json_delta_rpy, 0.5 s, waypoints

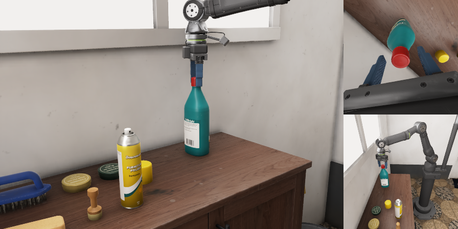R 570 292 1054, 1 1 -100, -89 46 -1, 70. Camera -248 969 1205, 79 -56 -24, -58 -82 -3

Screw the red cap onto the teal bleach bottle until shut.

{"arm": {"position": {"x": 0.2, "y": 0.3, "z": 5.1}, "rotation": {"roll": -1.4, "pitch": -8.5, "yaw": 30.0}}}
